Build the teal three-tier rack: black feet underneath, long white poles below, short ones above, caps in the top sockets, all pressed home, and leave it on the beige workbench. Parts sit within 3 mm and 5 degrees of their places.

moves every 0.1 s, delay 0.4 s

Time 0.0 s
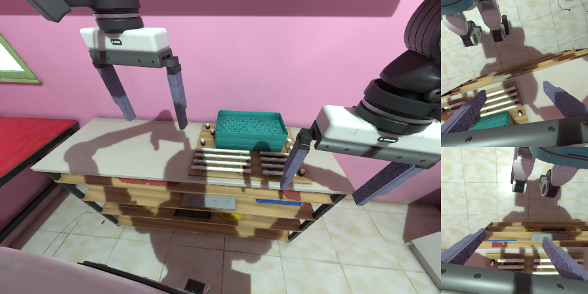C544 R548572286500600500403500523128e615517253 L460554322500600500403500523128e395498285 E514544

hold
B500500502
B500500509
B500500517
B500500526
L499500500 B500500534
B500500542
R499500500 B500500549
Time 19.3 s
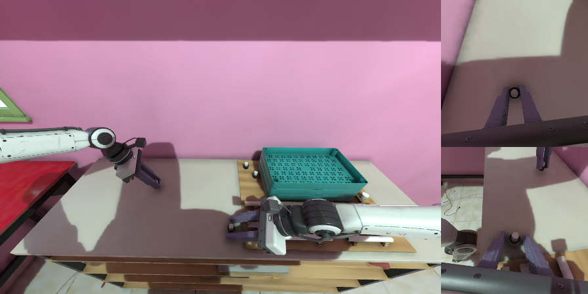C540 R506630298432570519527500596042e620558267 L434630339532594511533500406023e380536272 E500540

R509490498
R520482495500500499482e513480485 L501501499
R532476495500499494500e518470479 L501502499
R540473495499498489500e518469475 L500503499500500500519
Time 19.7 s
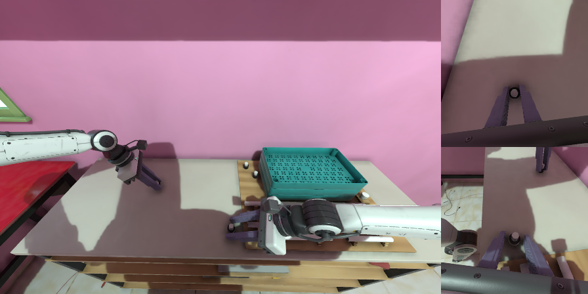C540 R506630298432570519527500596042e620558266 L434631340532594511533500406023e380536272 E500540

R543474495497497485500e514473477 Le500501500
R544476495497496483500e509479481 Le500500500
R545477496497496482500
R546477496496497481500
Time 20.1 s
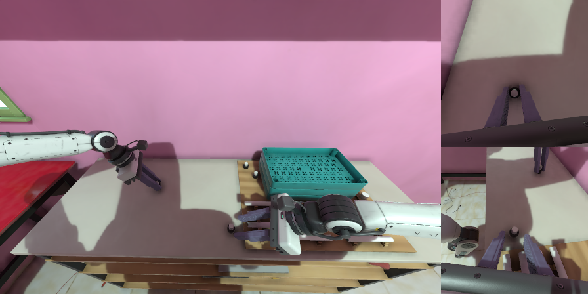C540 R517622296436574519526499597026e628547257 L435631339532594511533500406023e380536272 E500540

R546478496496496481500
R547481497497496481500
R548485497497497480500
R549490497497497480500
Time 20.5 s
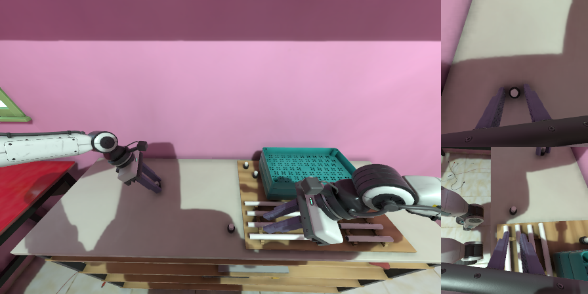C540 R536611294456589513521497598024e631539250 L435631339532594511533500406042e380536272 E500540

R549495498497496481500e500493498
R551500497497496481500
R552505497497497480500
R552510497497497480500
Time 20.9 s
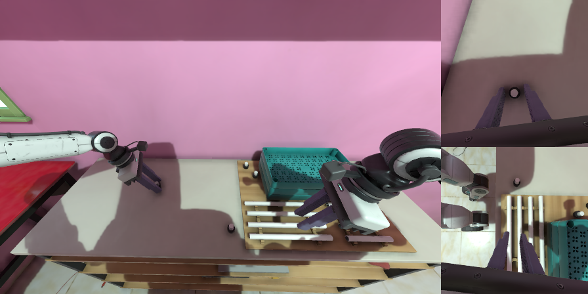C540 R557603293482598507515496599024e632536247 L435631339532594511533500406042e380536272 E500540

R552513498497497480500
R552514497497497481500
R550516497497497482500
R544519498498497483500
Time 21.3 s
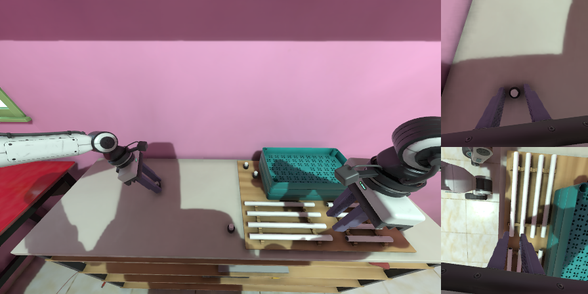C540 R579604291509600502508497600024e633536245 L435631339532594511533500406042e380536272 E500540

R527522499499498489500
R511523500500499495500e498501505
R503514500
hold
